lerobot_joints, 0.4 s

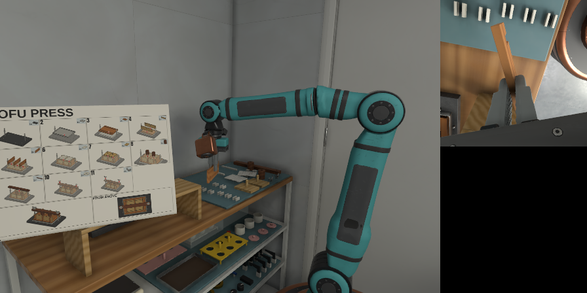R joints -23 -13 110 0 82 -100, 488 184 156, 0 0 -100, -84 -54 0, 7. Base. Camera -341 890 489, 73 -65 -22, -66 -75 1
{"j1.pos": -23.4, "j2.pos": -12.6, "j3.pos": 110.4, "j4.pos": -0.4, "j5.pos": 82.0, "j6.pos": -99.6, "grip.pos": 6, "forward.pos": 0.0, "left.pos": 0.0, "turn_left.pos": 0.0}

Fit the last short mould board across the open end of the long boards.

{"j1.pos": -29.4, "j2.pos": -4.8, "j3.pos": 98.4, "j4.pos": 0.0, "j5.pos": 86.4, "j6.pos": -114.3, "grip.pos": 0, "forward.pos": -0.2, "left.pos": 0.0, "turn_left.pos": 0.0}
